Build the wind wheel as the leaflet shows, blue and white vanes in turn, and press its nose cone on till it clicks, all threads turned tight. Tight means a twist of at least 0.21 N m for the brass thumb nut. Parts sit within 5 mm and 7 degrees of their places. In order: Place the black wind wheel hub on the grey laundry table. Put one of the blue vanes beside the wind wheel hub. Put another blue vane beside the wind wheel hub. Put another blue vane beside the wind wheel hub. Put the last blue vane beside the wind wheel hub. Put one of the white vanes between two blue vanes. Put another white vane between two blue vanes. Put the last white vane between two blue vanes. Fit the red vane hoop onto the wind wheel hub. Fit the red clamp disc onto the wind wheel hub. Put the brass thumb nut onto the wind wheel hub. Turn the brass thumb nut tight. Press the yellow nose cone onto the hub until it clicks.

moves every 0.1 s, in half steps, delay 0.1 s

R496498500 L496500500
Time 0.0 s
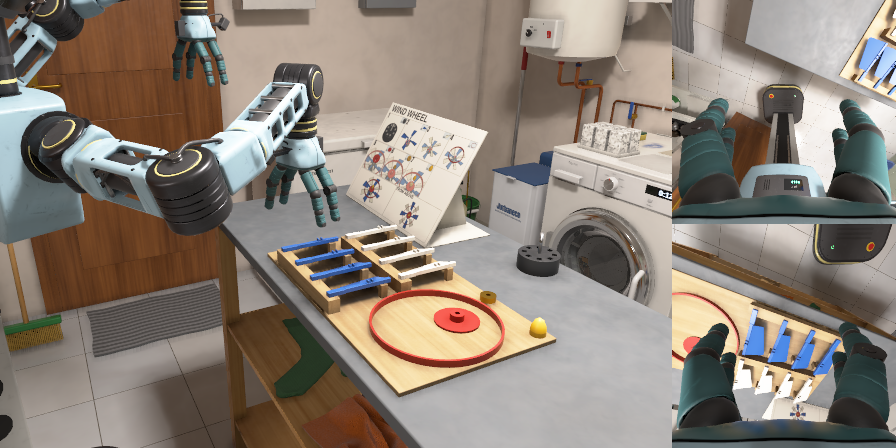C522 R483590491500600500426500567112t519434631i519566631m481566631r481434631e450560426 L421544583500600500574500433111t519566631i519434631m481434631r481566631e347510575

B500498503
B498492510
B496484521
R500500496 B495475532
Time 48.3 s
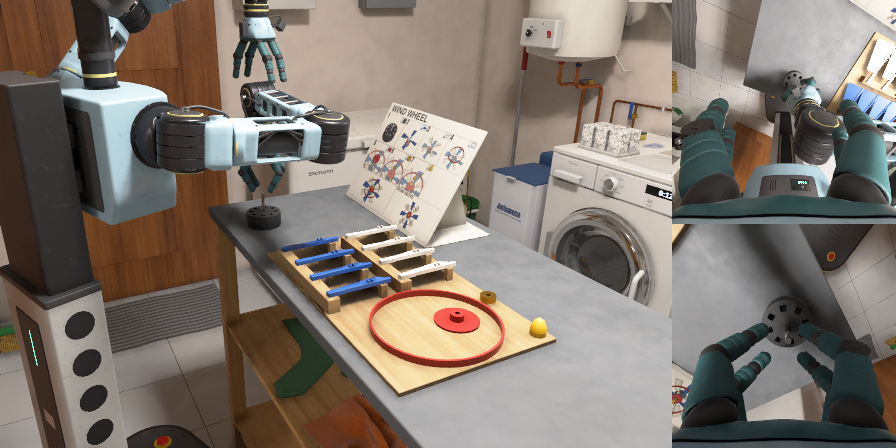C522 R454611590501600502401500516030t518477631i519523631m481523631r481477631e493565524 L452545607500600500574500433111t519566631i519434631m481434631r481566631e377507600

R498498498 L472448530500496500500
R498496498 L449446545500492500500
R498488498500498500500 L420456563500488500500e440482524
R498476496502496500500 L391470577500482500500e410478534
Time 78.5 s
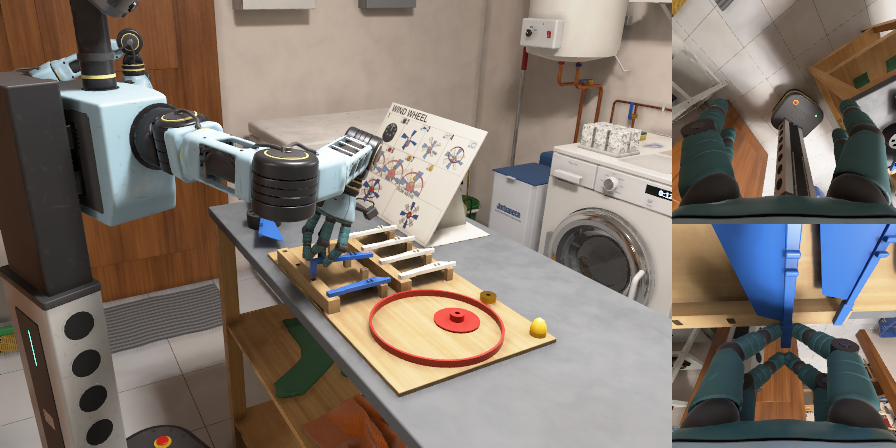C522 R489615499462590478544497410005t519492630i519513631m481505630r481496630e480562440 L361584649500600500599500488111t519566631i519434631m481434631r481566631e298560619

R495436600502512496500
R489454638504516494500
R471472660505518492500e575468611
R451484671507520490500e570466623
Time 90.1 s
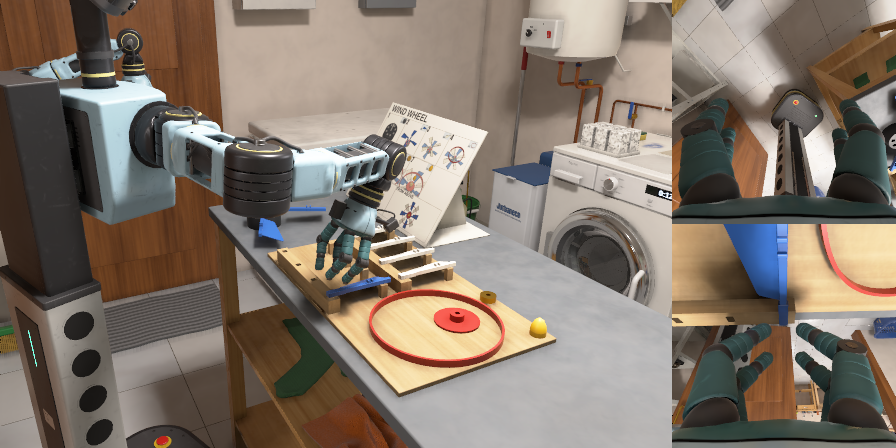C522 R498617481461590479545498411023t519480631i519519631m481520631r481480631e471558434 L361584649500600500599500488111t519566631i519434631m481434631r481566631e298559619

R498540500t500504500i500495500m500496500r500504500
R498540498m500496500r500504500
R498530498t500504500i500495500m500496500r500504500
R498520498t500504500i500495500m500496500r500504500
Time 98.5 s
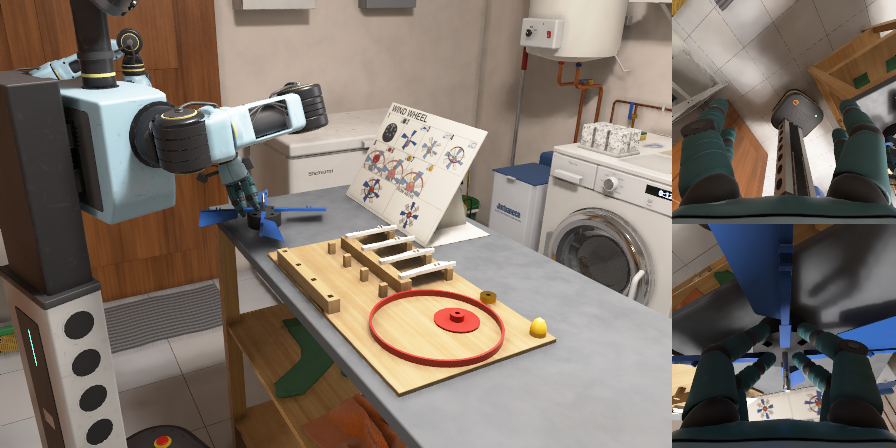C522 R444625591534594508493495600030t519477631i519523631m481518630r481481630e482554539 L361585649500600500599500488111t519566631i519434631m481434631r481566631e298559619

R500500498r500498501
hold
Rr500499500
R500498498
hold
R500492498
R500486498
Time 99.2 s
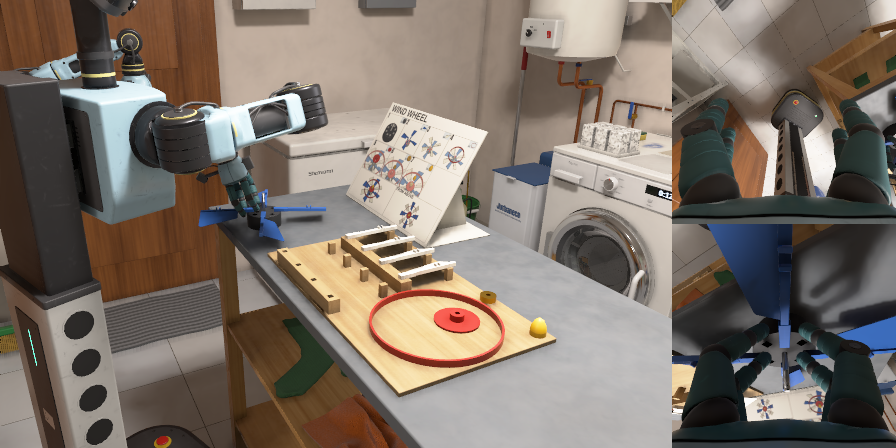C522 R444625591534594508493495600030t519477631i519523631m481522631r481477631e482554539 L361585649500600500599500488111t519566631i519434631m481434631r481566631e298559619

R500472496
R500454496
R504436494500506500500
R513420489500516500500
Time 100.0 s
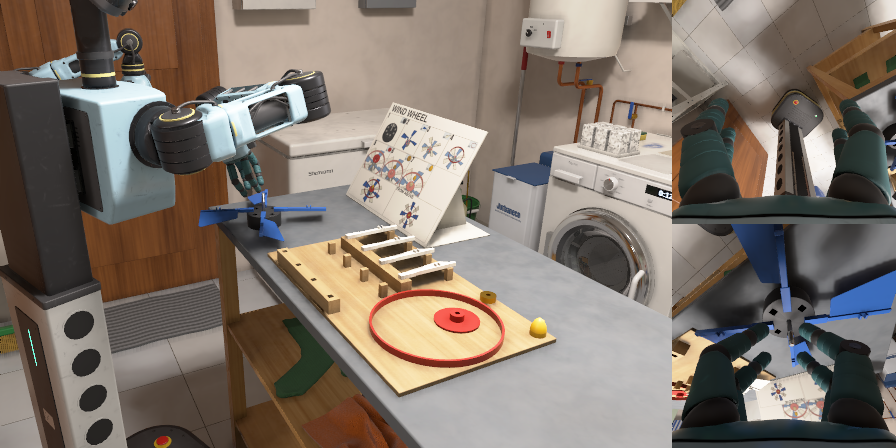C522 R448610588535594502509495599030t519477631i519523631m481523631r481477631e484547535 L361585649500600500599500488111t519566631i519434631m481434631r481566631e298559619

R615482427494640496500e532468444
R621490422494646496500e536474434
R624494420494650498500e541486425
R626496418492652497500e544498417
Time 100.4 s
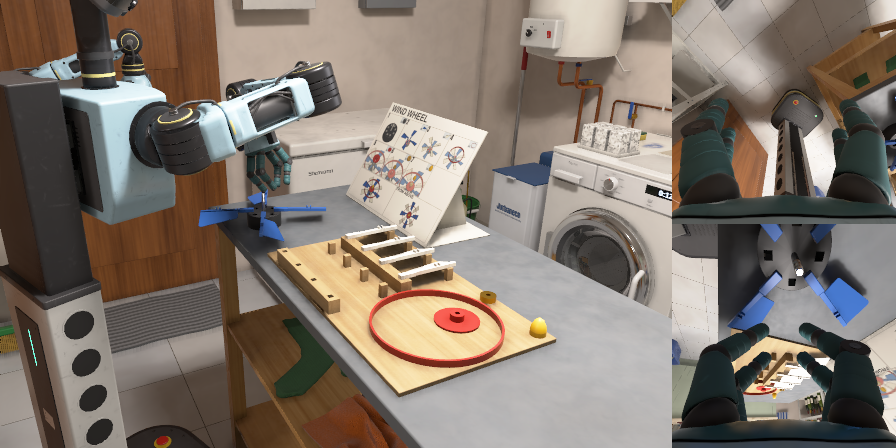C522 R464606578529593477570496571030t519477631i519523631m481523631r481477631e489542527 L361585649500600500599500488111t519566631i519434631m481434631r481566631e298560619

R626498418492652499500e544512411
R626500416492650499500e540516406
R626502416494650502500
R626500414494650502500
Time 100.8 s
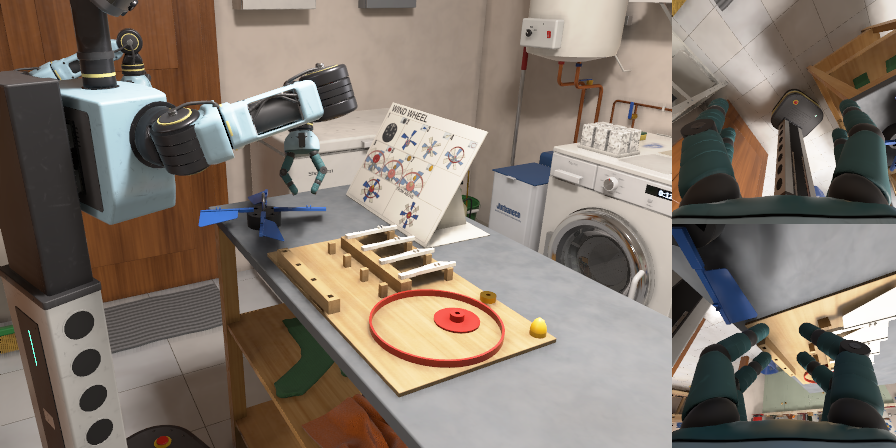C522 R483606566502592460600497498030t519477631i519523631m481523631r481477631e496543513 L361585649500600500599500488111t519566631i519434631m481434631r481566631e298560619

R618502418494642504500
R607510423496628504500
R584524437496602504500
R557540458498570502500
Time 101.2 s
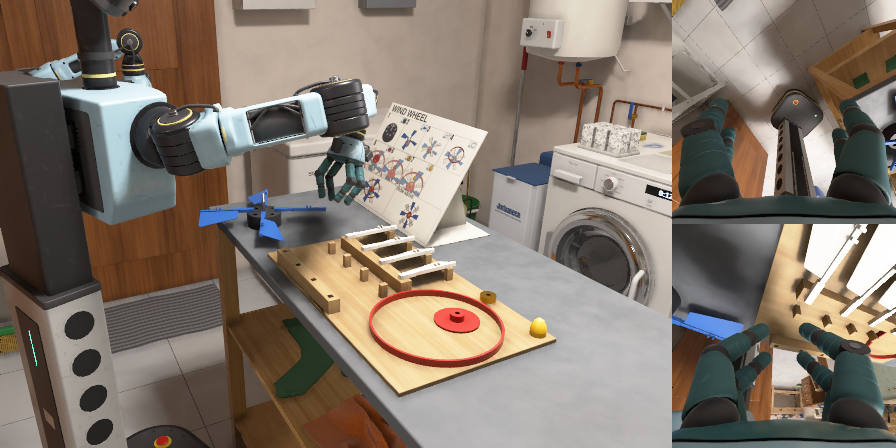C522 R501606553471590469570498429030t519477631i519523631m481523631r481477631e500547496 L361585649500600500599500488111t519566631i519434631m481434631r481566631e298560619

R534548474498540500500
R515546487
R506536494
hold
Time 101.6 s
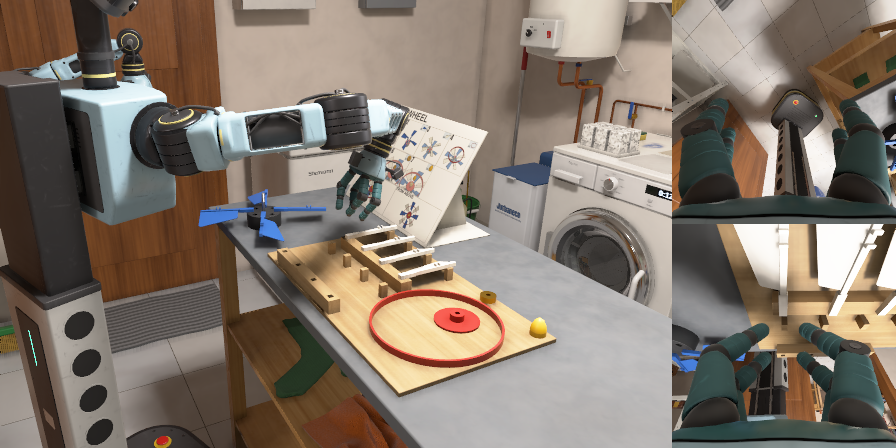C522 R508613548462590478545498411030t519477631i519523631m481523631r481477631e501551490 L361584649500600500599500488111t519566631i519434631m481434631r481566631e298560619

hold
R498504498
Re500496504
hold
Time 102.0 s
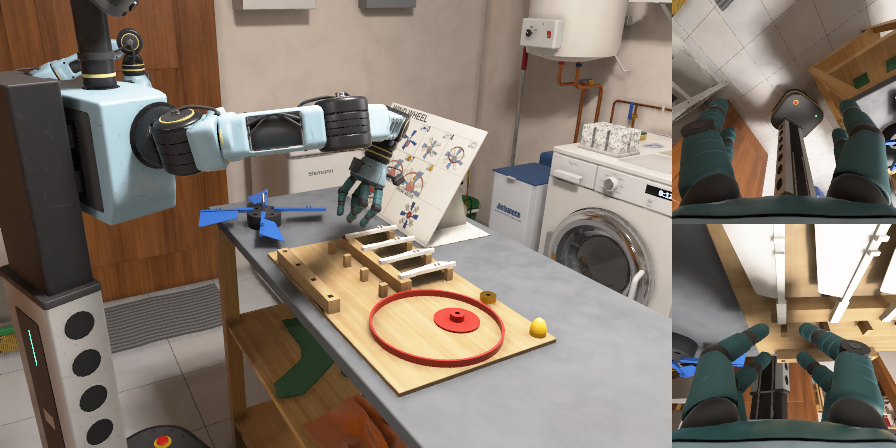C522 R508616548462590478545498411030t519477631i519523631m481523631r481477631e501552490 L361585649500600500599500488111t519566631i519434631m481434631r481566631e298560619

hold
hold
hold
hold
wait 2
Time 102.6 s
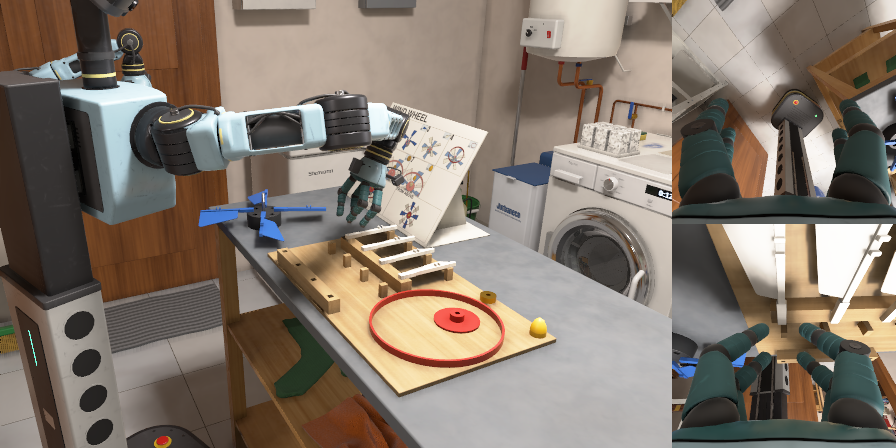C522 R508616548462590478545498411030t519477631i519523631m481523631r481477631e501551490 L361585649500600500599500488111t519566631i519434631m481434631r481566631e298560619

R498498500
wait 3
R498506498t500504500i500495500m500496500r500505500
R498512498
R498524498m500496500r500505500
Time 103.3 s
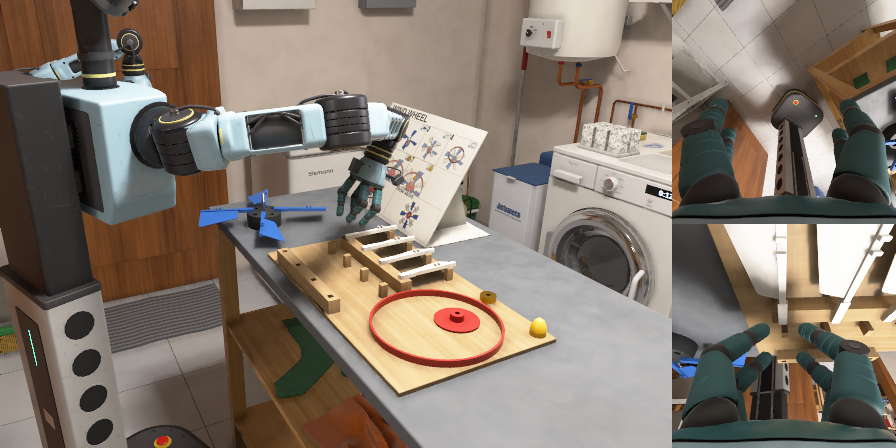C522 R508616548462590478545498411029t519478631i519523631m481522631r481478631e501551490 L361585649500600500599500488111t519566631i519434631m481434631r481566631e298560619

R498534500500502500500t500504500i500495500m500496500r500505500
R498540500t500504500i500495500m500496500r500505500
R498540500i500495500m500496500r500505500
R498530498t500504500i500495500m500496500r500505500
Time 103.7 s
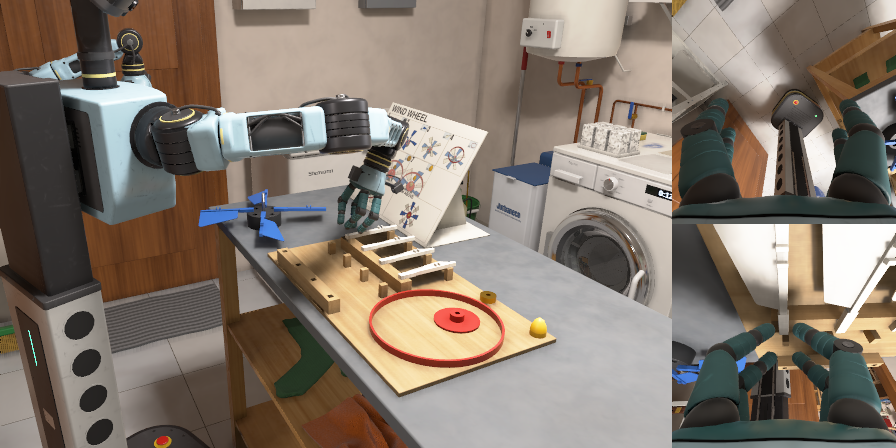C522 R508621549461590478544497410016t519484631i519516631m481517631r481485631e501553491 L361585649500600500599500488111t519566631i519434631m481434631r481566631e298560619

R498520498t500504500i500495500m500496500r500505500
Ri500495500m500496500r500505500
Rt500504500i500501500m500496500r500505500
Rt500499500m500496500r500505500
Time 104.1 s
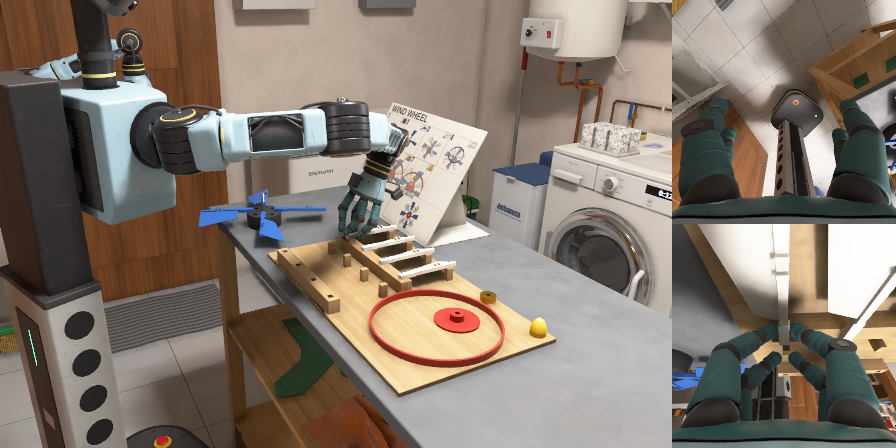C522 R508624549462590478544497410010t519487631i519513631m481513631r481489631e501554492 L361585649500600500599500488111t519566631i519434631m481434631r481566631e298560619

Rm500496500r500505500
Rt500501500i500497499m500501500r500501500
Rt500512495i500481492m500486493r500515492
Rt500522489i500468481m500472482r500528480
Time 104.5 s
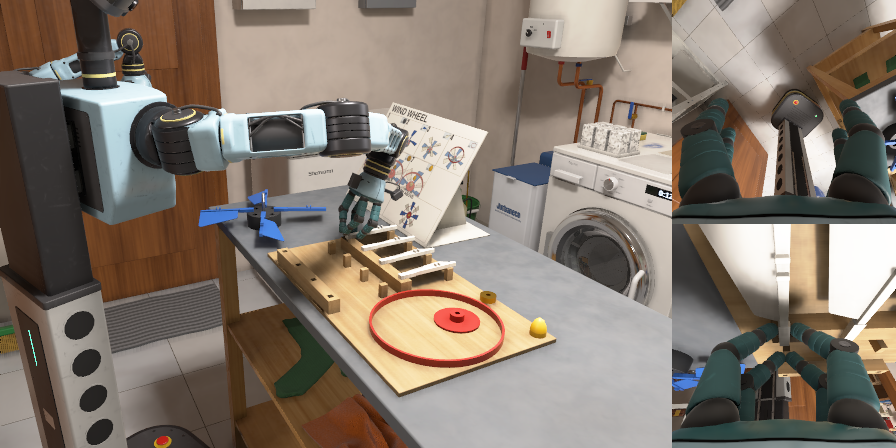C522 R508625549462590479544497410010t519487631i519513631m481510631r481494631e501554492 L361585649500600500599500488111t519566631i519434631m481434631r481566631e298560619

Rt500527483i500460471m500464472r500535470
Rt500526484r500534472
hold
Rm500466474
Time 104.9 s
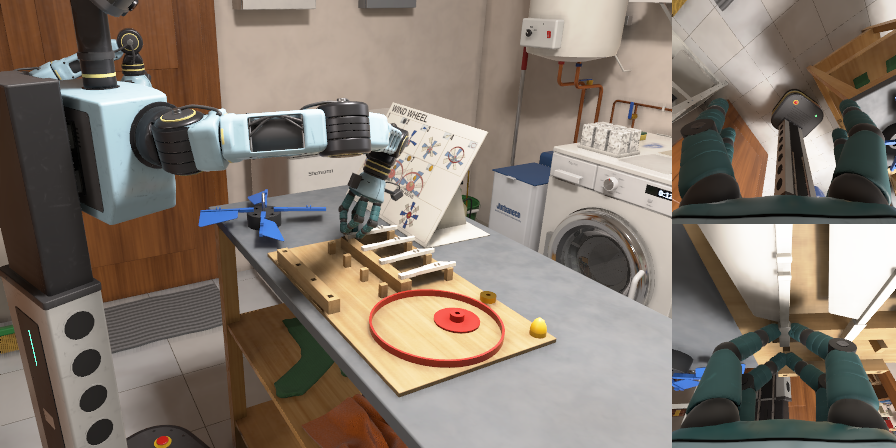C522 R508625549462590479544497410005t518490629i519511630m481507629r481497629e501554492 L361585649500600500599500488111t519566631i519434631m481434631r481566631e298560619

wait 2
R500494498
R500490498
R500476498
R498462500
R498442500
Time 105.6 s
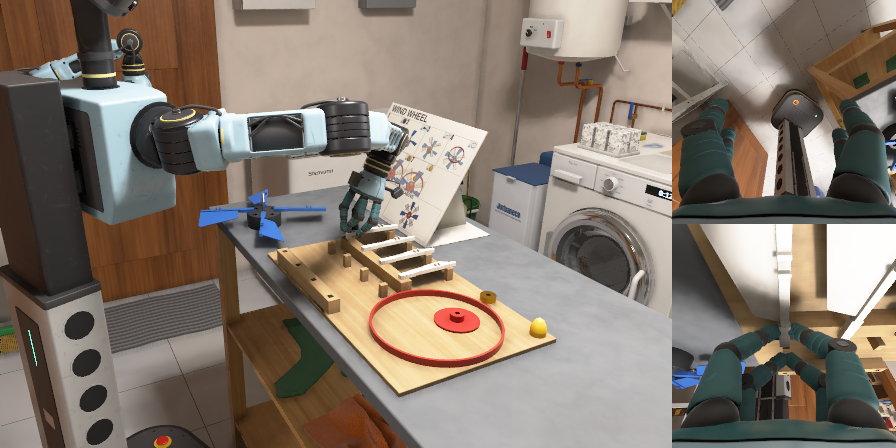C522 R508623549462590479544498410005t518490629i519511631m481507629r481497629e501554491 L361585649500600500599500488111t519566631i519434631m481434631r481566631e298560619

R494426504
R479416519502496498500e495464508
R457418539504490496500
R427434569505484492500
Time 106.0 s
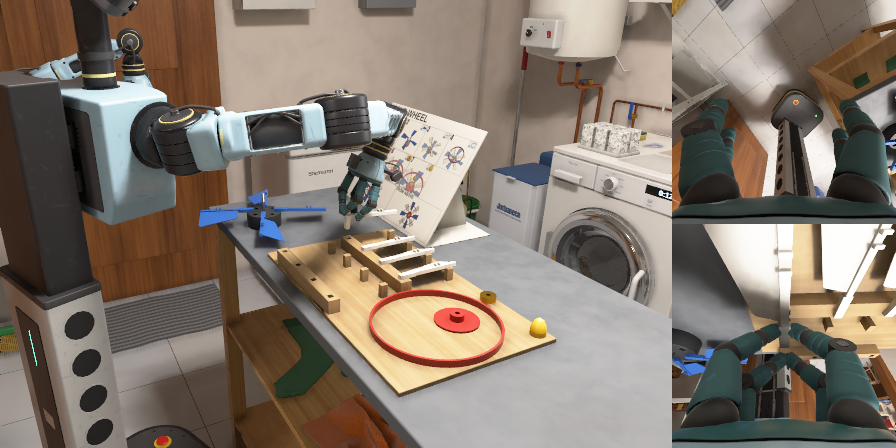C522 R507612550462590479545498411005t518490629i519511631m481507629r481497629e501551490 L361584649500600500599500488111t519566631i519434631m481434631r481566631e298560619

R401452598507478490500
R382472616509474489500
R369486628511472489500e475478613
R365494629513470489500t500524486e464480622
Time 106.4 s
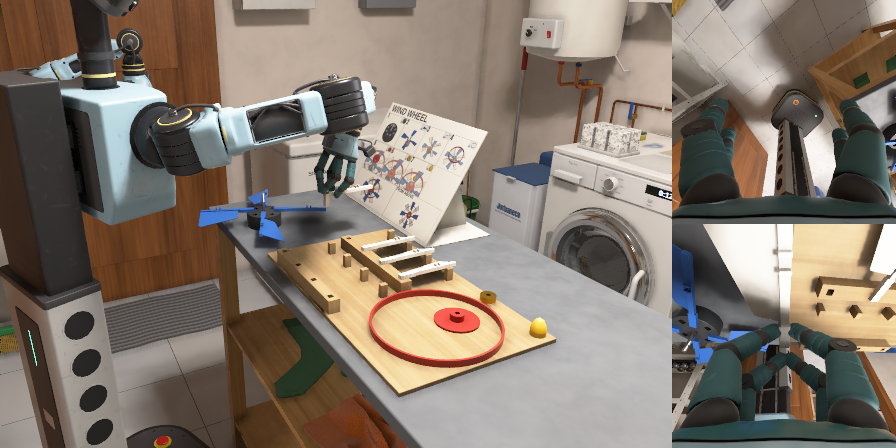C522 R493605565470593478555498416005t518490629i519511631m481507629r481497629e500545500 L361585649500600500599500488111t519566631i519434631m481434631r481566631e298560619

R363498631513470489500e451482627
R365500629515470489500
R372506622515472491500
R391518603513476493500
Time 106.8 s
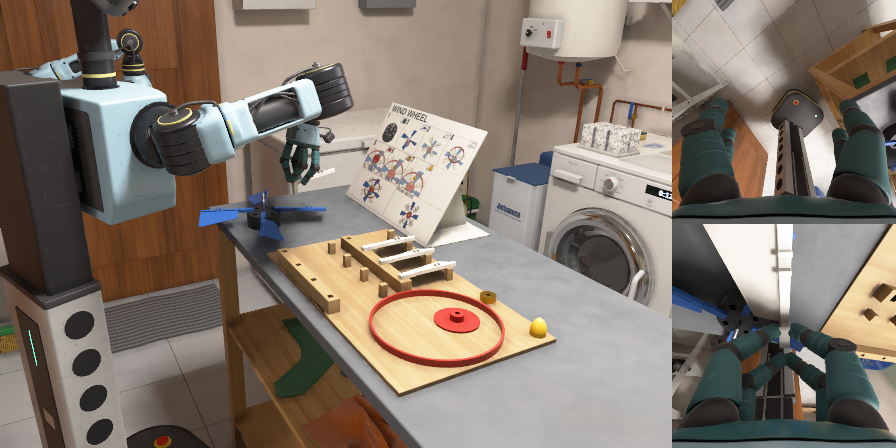C522 R472604586479596479568498426005t518490629i519511630m481507629r481497629e493542519 L361585649500600500599500488111t519566631i519434631m481434631r481566631e298560619

R417532579510482495500
R449546549
R474552522
R489544507
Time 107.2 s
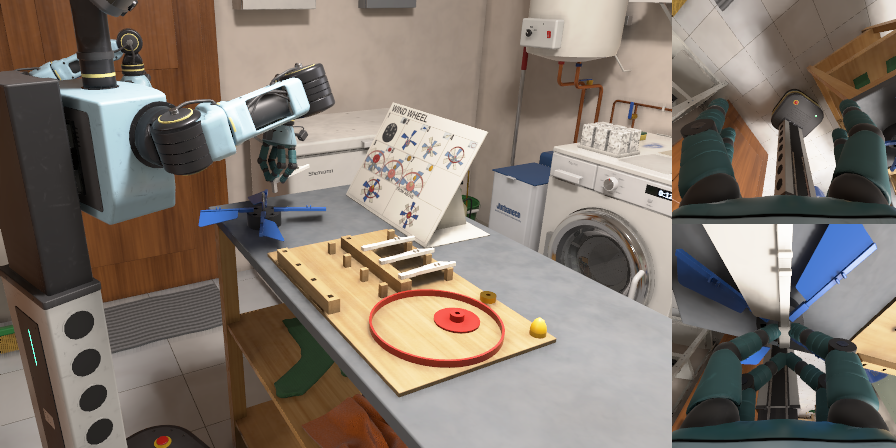C522 R460609598484597481574499433005t518490629i519511630m481507629r481497629e485544533 L361585649500600500599500487111t519566631i519434631m481434631r481566631e298560619

R498530500504500500500
R498516498
R500508498
hold
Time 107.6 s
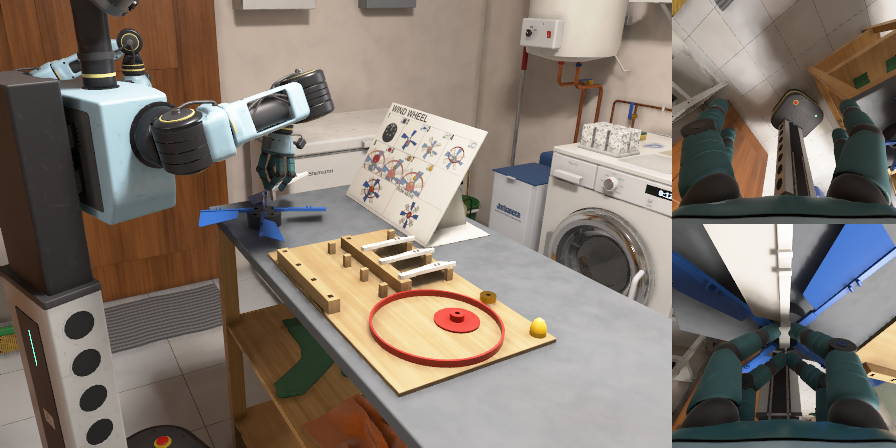C522 R459614599484597482574500433005t518490629i519511630m481507629r481497629e484547535 L361585649500600500599500487111t519566631i519434631m481434631r481566631e298560619

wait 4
R500498496
hold
hold
R498504496498498496500
R496510496497498492500
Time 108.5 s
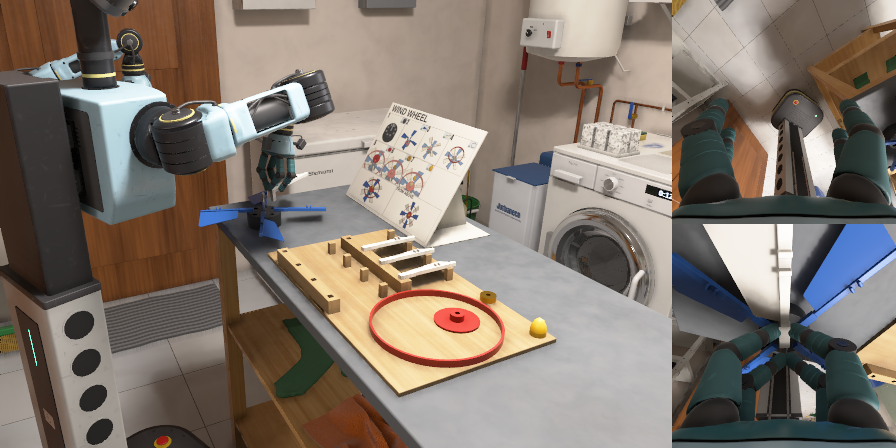C522 R459615599484597483574500433005t518490629i519511630m481507629r481497629e484547534 L361585649500600500599500488111t519566631i519434631m481434631r481566631e298560619

R496516496497498492500
R496516496i500461470
R498516496498500496500
R500514496
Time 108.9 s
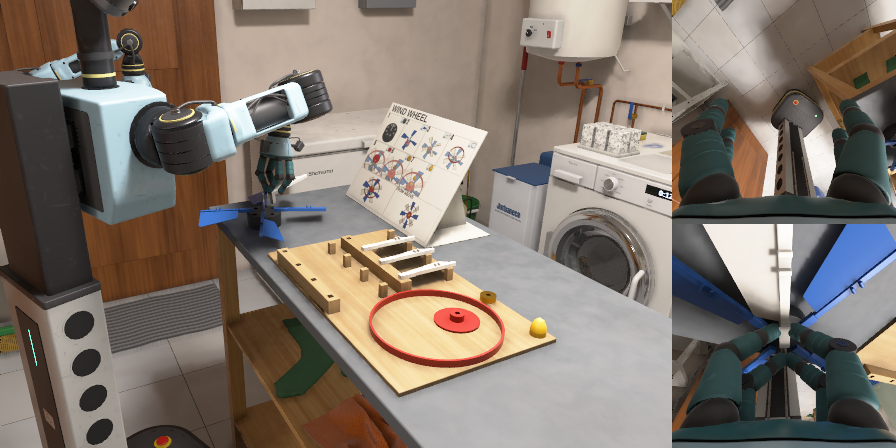C522 R459617599488597481575496434005t518490629i519511630m481507629r481497629e483548536 L361585649500600500599500488111t519566631i519434631m481434631r481566631e298560619

R500514496498500500500
R498514496496500504500
R498516496494500506500
R498518496491500509500
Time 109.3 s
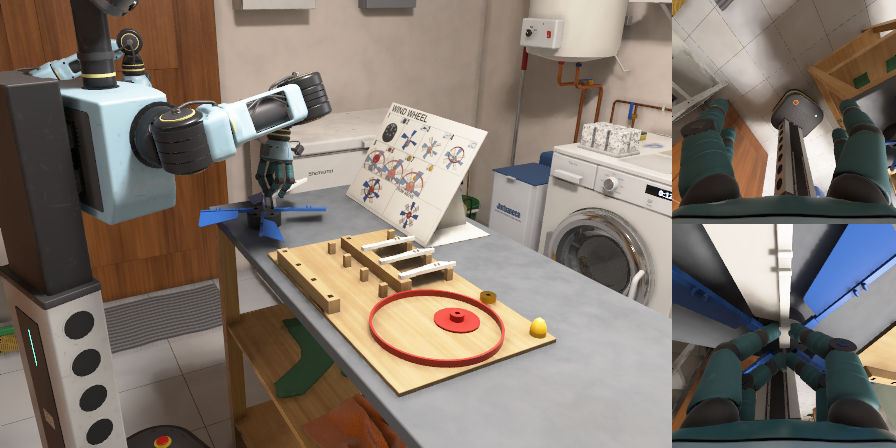C522 R459619598488597479575495434005t518490629i519511630m481507629r481497629e483549537 L361585649500600500599500487111t519566631i519434631m481434631r481566631e298560619

R502522498489500509500
R504526498489500509500
R502526500491500507500
R502524498494500506500
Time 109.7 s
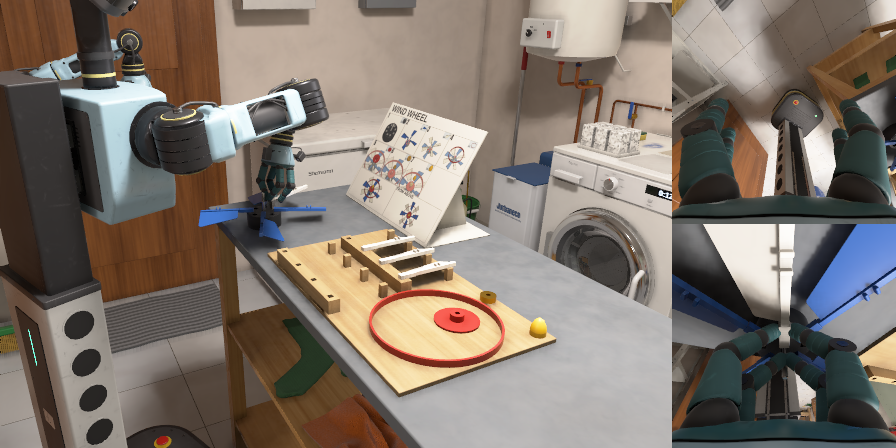C522 R459622599483595474575496434005t518490629i519511630m481507629r481497629e481553539 L361585649500600500599500488111t519566631i519434631m481434631r481566631e298560619

R500516498496500504500
R500508496
hold
hold
